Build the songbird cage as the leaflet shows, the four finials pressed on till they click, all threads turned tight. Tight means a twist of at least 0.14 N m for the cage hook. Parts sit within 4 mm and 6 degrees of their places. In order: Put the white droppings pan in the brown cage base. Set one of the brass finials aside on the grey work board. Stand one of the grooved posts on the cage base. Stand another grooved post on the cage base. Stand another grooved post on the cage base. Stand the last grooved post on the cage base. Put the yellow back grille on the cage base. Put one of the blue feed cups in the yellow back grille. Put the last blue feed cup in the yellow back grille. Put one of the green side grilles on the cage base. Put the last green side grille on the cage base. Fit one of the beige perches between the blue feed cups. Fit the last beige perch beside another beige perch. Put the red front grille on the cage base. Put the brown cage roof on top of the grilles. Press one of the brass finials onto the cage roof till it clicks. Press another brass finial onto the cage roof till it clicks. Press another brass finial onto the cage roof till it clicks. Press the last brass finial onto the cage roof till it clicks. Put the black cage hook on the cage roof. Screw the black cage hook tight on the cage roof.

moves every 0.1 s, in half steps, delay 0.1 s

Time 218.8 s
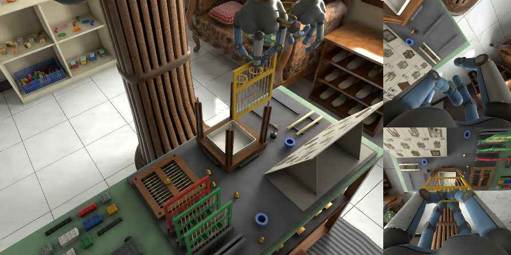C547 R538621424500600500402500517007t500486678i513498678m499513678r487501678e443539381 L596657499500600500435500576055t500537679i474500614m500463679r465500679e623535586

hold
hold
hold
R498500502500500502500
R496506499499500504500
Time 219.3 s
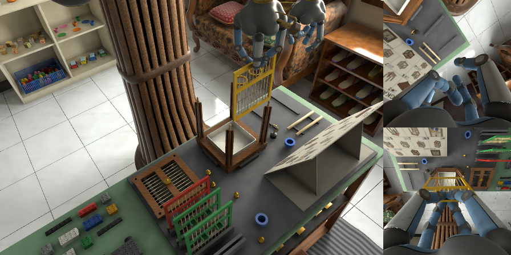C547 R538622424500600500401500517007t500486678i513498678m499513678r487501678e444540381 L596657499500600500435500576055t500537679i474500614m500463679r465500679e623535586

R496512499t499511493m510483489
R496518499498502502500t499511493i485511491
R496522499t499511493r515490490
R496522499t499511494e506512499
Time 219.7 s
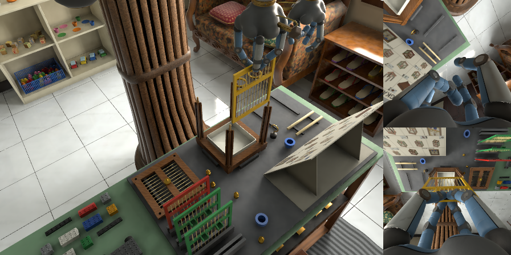C547 R538624424498600499402498517007t500485678i513498678m499513678r487501678e445541382 L596657499500600500435500576055t500537679i474500614m500463679r465500679e623535586

R496518501t499511494e508506502
R496514501t499511494
Rt499511493
Rt499511493
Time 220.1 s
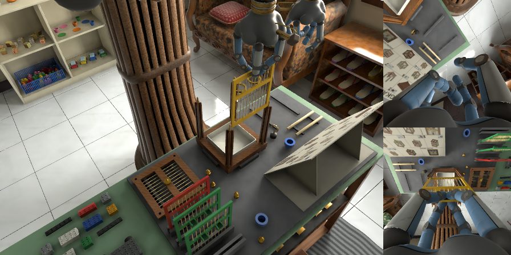C547 R538629424497600499402498518007t500485678i513498678m499513678r487501678e446542382 L596657499500600500435500576055t500537679i474500614m500463679r465500679e623535586

Rt499511493
Rt499511494
Rt499511494
R498502502t499511494
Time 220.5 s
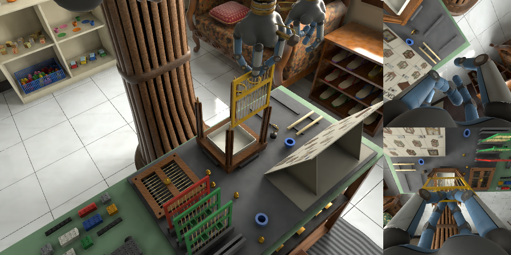C547 R538629424498600499402498518007t500485678i513498678m499513678r487501678e446542381 L596657499500600500435500576055t500537679i474500614m500463679r465500679e623535586

R498508502t499511493
R496516501500500502500t499511493
R496522501t499511493
R498520500t499511494
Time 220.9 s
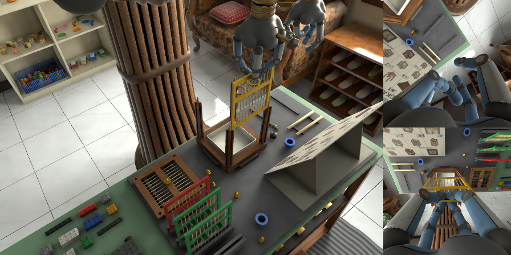C547 R538632424497600499402497518007t500485678i513498678m499513678r487501678e447544381 L596657499500600500435500576055t500537679i474500614m500463679r465500679e623535586

R496514499t499511494
Rt499511494
Rt499511494
Rt499511494
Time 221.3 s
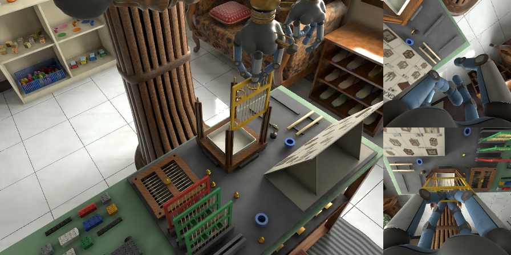C547 R538635424497600499402497518007t500485678i513498678m499513678r487501678e447546381 L596657499500600500435500576055t500537679i474500614m500463679r465500679e623535586

R498498502t499511494
R498500502t499511493
R498508502t499511493
R496518501t498511493
R496534501t498511494e504520499
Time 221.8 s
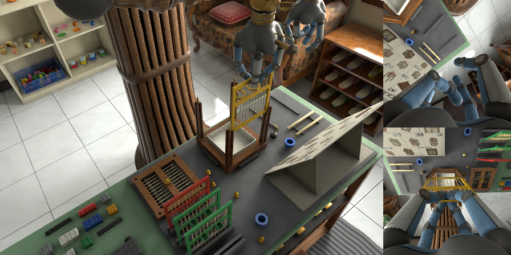C547 R538636424497600499402497518007t500486678i513498678m499513678r487501678e447546381 L596657499500600500435500576055t500537679i474500614m500463679r465500679e623535586

R496548499t498511494e506526499
R498556502498500498500t498511494e506532499
R498560502t498511493e506538499
R496566501t498511493e510544502
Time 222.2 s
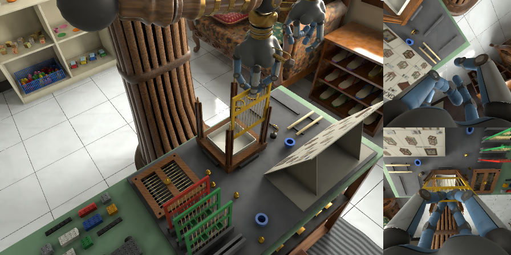C547 R538648424497600498402498517007t500485678i513498678m499513678r487501678e448552381 L596657499500600500435500576055t500537679i474500614m500463679r465500679e623535586

R496574501t498511493e510546502 Le501504496
R496580501t498511494e511550504
R498582500t498511494r515490491e509548504
R496580501t498511494e509550506
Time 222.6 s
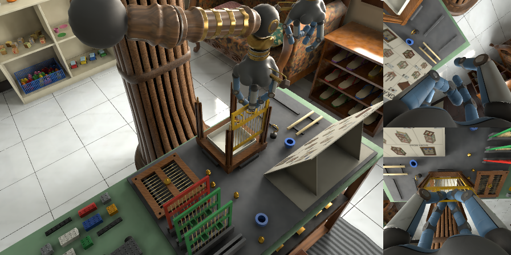C547 R538665424497600498402497518007t500485678i513498678m499513678r487501678e450561382 L596657499500600500435500576055t500537679i474500614m500463679r465500679e623535586

R496568501t498512493e505544505
R498548502t498512493e507530506
R496532501t498511493
R498516500t498511493
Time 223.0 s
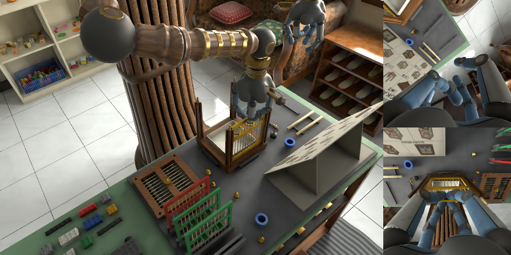C547 R538679424497600498402498518007t500486678i513498678m499513678r487501678e452571383 L596657499500600500435500576055t500537679i474500614m500463679r465500679e623535586

R498510502t498511493
Rt498511494
Rt498511494
Rt498511494
Rt498511494
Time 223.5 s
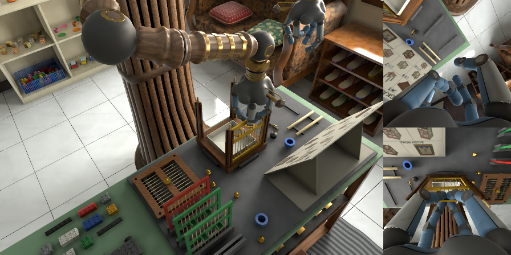C547 R538680424498600498402498518007t500486678i513498678m499513678r487501678e452572383 L596657499500600500435500576055t500537679i474500614m500463679r465500679e623535586

Rt498511493 Lr510500501
Rt498511493 Lr511500500
Rt498511493 Lr520500490
Rt498511494 Lr520500490
Rt498511494 Lr520500489
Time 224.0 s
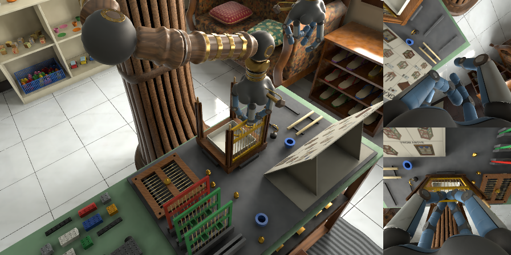C547 R538680424498600498402498518007t500486678i513498678m499513678r487501678e452572383 L596657499500600500435500576055t500537679i474500614m500463679r481500674e623535586

Rt498511494 Lr518500487
Rt498511493 Lr517500486
Rt498511493 Lr516500485
Rt498511493 Lr515500484
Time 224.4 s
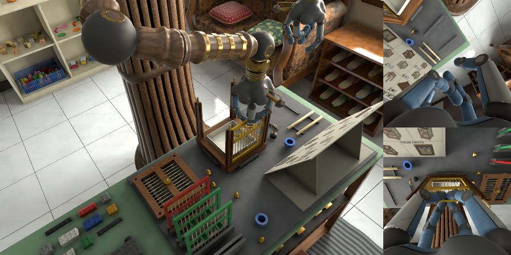C547 R538680424498600498402498518007t500486678i513498678m499513678r487501678e452572383 L596657499500600500435500576055t500537679i474500614m500463679r503500659e623535586

Rt498511494 Lr514500484
Rt498511494 Lr512500485
Rt498511494
Rt498511493
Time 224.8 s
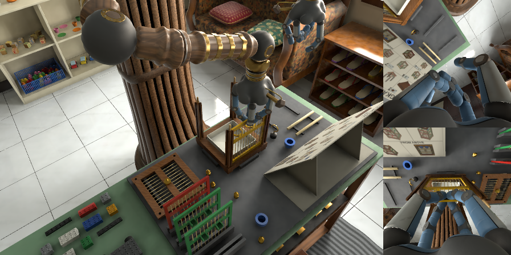C547 R538680424498600498402498518007t500486678i513498678m499513678r487501678e452572383 L596657499500600500435500576055t500537679i474500612m500463679r516500645e623535586

Rt498511493 Lt500502500
Rt498511493
Rt498511494 Lt500500499
Rt498511494 Lt500498498
Rt498511494
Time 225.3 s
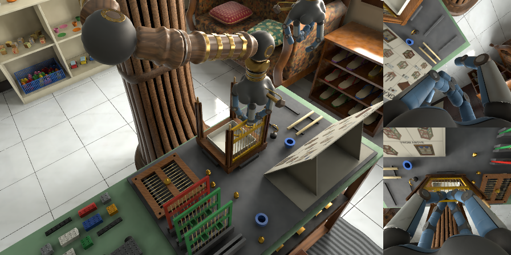C547 R538680424498600498402498518007t500486678i513498678m499513678r487501678e452572383 L596657499500600500435500576055t500537677i474500612m500463679r516500645e623535586

Rt498511493
Rt498511493
Rt498511493
Rt498511494
Rt498511494
Rt498511494
Rt498511493
Rt498511493
Rt498509495i488504493m507487492r511493493 L496500499500502500500
Rt499503499i496503498m503495498r504497498 L497504495498504500500
Rt500499500i501500500m500501500r499500500 L496508491498510498500
Rt500499500r499500500 L495516483497518495500e508512471
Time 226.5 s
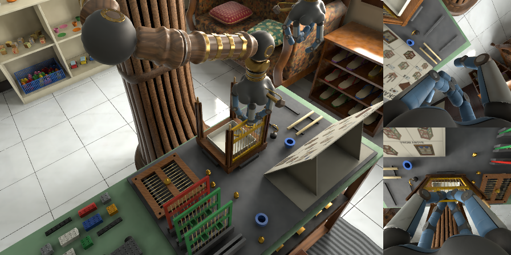C547 R538680424498600498402498518009t500485678i513497678m498513679r486501678e452572383 L596658498500600499437501578054t500537677i474500612m500463679r516500645e623536585

Rt500498500i502501500m501502500r498499500 L493528474495528495500e511520466
Rt500498500i503501500m501502500r498499500 L491538463493538494500e513534458
Rt500494500i508501500m501507500r494499500 L491544455493544492500e515540448
R496496501t500487500i515502500m502515499r487499500 L489548453492546490500e514538444
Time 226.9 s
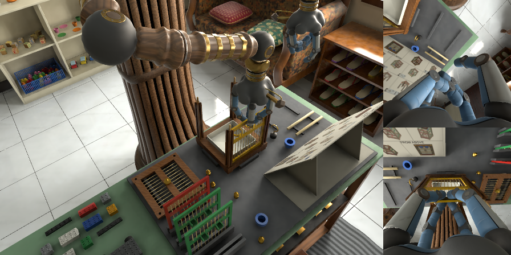C547 R538681424498600498402498518014t500482678i516497678m498516679r483501678e452572383 L595665491503600495458506590054t500537677i474500612m500463679r516500645e625540579

R496490501t500490500i512502500m501512500 L487550452492548490500
R496480501t500495501i507502501r493499501 L487550452492550490500
R492472498500504500500i502501501m500502501 L490550451492550488500
R482462490500510500500 L490550451492548488500
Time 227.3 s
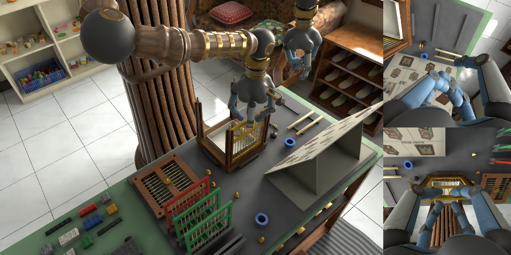C547 R538678424498600498402498518037t500472679i528500678m500528678r472500678e452571383 L593677480507599488495513599054t500537677i474500612m500463679r516500645e628548567

R469454481500518500500 L489550453493548486500e502534439
R452452474500528498500 L490550451493548484500e500530433
R438454465500536498500 L490550451495548485500
R427458458500542500500e424474484 L489550453495548485500
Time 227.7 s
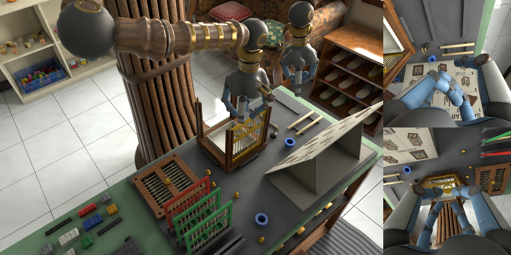C547 R530668419498600498406499535036t500472679i528500679m500528679r472500679e443566380 L592689468511597480533516593054t500537677i474500612m500463679r516500645e628556554

R425462460500546500500e419472487 L489550453495546483500e495550454
R423472466500548500500e418482491 L489550453496546481500e493564464
R426480470500548500500e419490495 L491550453496546481500e490570469
R428486475500548500500e423494498 L491550453496546481500e488568471
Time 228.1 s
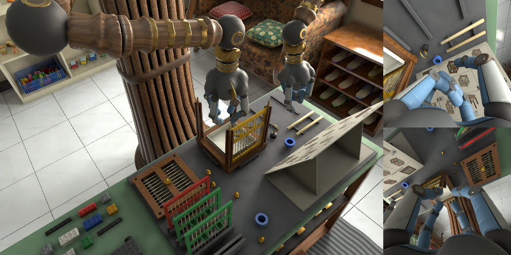C547 R514661411499600499424500565036t500472679i528500679m500528679r472500679e424560377 L590700457514595472566512574054t500537677i474500612m500463679r516500645e627566543

R428490481500548500500e426498501 L491548455496542481500e487564475
R430494483500548500500e429500506 L494540462495536483500e486560481
R430494483500548500500e429500508 L494532470497530485500e490538481
R430494483500548500500e429500510 L496520481498520491500e492520480
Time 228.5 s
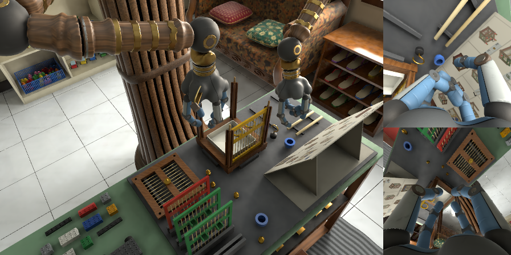C547 R499659406499600499454501589036t500472679i528500679m500528679r472500679e406559377 L589711447517592465587503550054t500537677i474500612m500463679r516500645e625579538

R430496483500548500500 L498510489499510496500
R431496486500548500500 L498504498498504498500
R431494486500548500500
R432494484500548500500 L500498502
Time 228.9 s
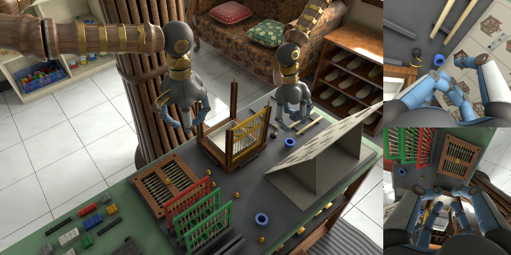C547 R483658402500600499490501599036t500472679i528500679m500528679r472500679e388559381 L588713444517591463590500543054t500537677i474500612m500463679r516500645e623582536

R432494484500548500500e434494525
R432494484500548500500
R431494486500546500500
R435496487502546500500
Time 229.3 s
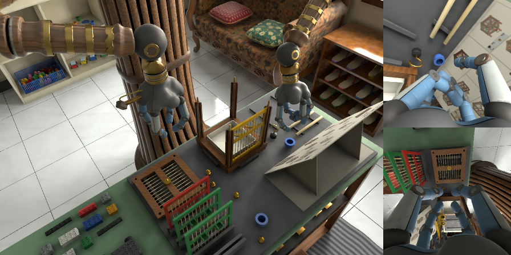C547 R466657398500600499531501595036t500472679i528500679m500528679r472500679e366558390 L588713444517591463590500543054t500537677i474500612m500463679r516500645e623582536

R439498487502548500500
R443498490500548500500
R451500492500544502500
R460500494500538502500
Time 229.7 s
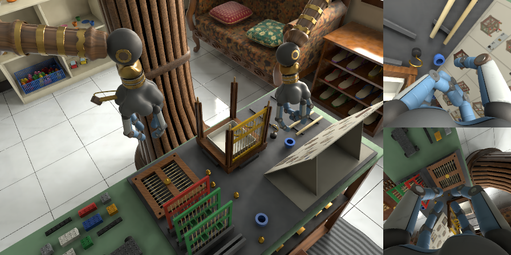C547 R455657395501600500560500580036t500472679i528500679m500528679r472500679e355559396 L588713444517591463590500543054t500537677i474500612m500463679r516500645e623582536

R470500496500530500500e480498516
R482500500500520500500e488500510
R489500502500512500500e497502504
Re500504500
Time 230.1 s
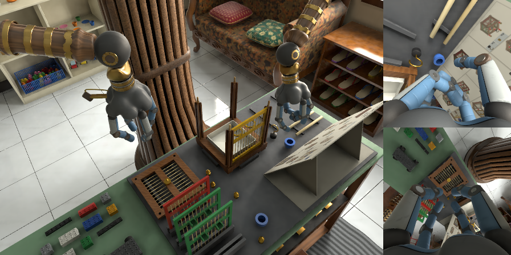C547 R449657394501600500575499566036t500472679i528500679m500528679r472500679e348560401 L588713444517591463590500543054t500537677i474500612m500463679r516500645e623582536

hold
hold
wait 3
R501500504 L501500504
L503500505
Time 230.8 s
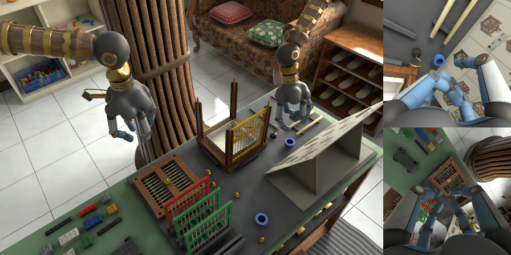C547 R449657394500600500576500565036t500472679i528500679m500528679r472500679e348560401 L588713444517591463590500543054t500537677i474500612m500463679r516500645e623582536

R502498502
hold
hold
Rt500499500i501500500m500501500r499500500
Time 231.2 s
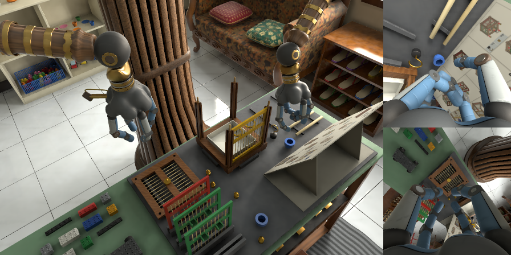C547 R449657394500600500576500565036t500472679i528500679m500528679r472500679e348560401 L589713445517591463590500543054t500537677i474500612m500463679r516500645e624582536

Rt500488504i517500506m500512504r483500506
Rt500462508i556500507m500538508r444500507
Rt500440504i595500492m500564504r405500492
Rt500433495i593500477m500567496r407500477
Ri560500476m500547492r440500476
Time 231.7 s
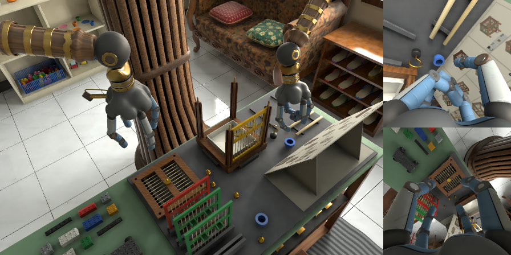C547 R449657394500600500576500565107t500435687i579500687m500562687r421500687e348560401 L589713445517591463590500543054t500537677i474500612m500463679r516500645e624582536

hold
Ri514500489m500509497r486500489
Rr491500493
hold
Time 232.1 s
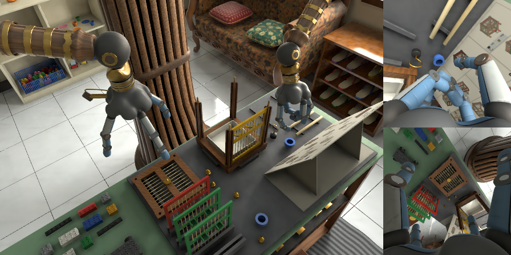C547 R449657394500600500576500565195t500391679i640500663m500608679r361500663e348560401 L589713445517591463590500543054t500537677i474500612m500463679r516500645e624582536

Rt500502500m500499500 Lt500499499r503500495
Rt500512500m500493500 L498502500r503500496
Rt500512500m500488500 L494510499t500499499
Rt500510499m500489499 L489522496t500499499
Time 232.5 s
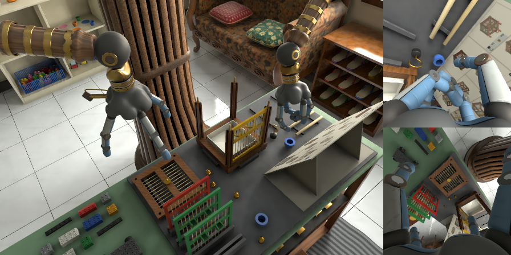C547 R449657394500600500576500565187t500398679i645500658m500605679r354500658e348560401 L589714444517591463590500543053t500536676i474500612m500463679r516500645e623583535

Rt500506499m500490499 L485534493t500498499
Rt500505500m500489500 L484542488e483552492
Rt500505500m500488500 L484548487t500499499e479568504
Rt500506500m500488500 L490546488t500499499e478560497
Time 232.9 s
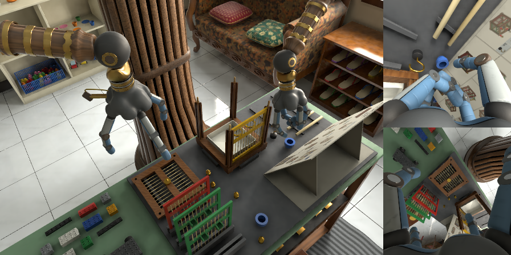C547 R449657394500600500576500565166t500406679i646500658m500592679r354500658e348560401 L586721442517591463590500543051t500534675i474500612m500463679r516500645e621590534

Rt500507500m500488500 L494538489e482540488
Rt500508500m500488500 L498528489
Rt500508500m500488500 L501520494
Rt500508500m500488500 L502510498
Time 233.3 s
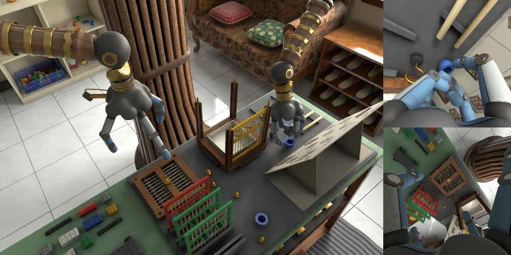C547 R449657394500600500576500565140t500416679i646500658m500576679r354500658e348560401 L584730439517591463590500543050t500533674i474500612m500463679r516500645e617601533

Rt500508500m500488500 L502504500
Rt500508500m500488500
Rt500508500m500488500
Rt500510500m500488500
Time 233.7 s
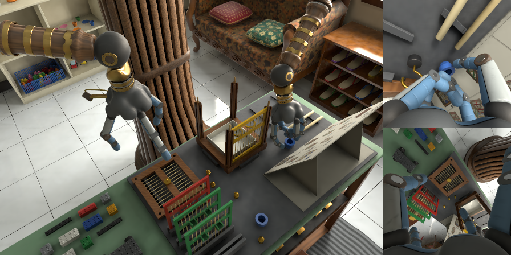C547 R449657394501600500576500565118t500425679i646500658m500563679r354500658e348560401 L585731438517591463590500543050t500533674i474500612m500463679r516500645e616601533

Rt500512500m500488500
Rt500512500m500488500
Rt500512500m500488500
Rt500512500m500488500
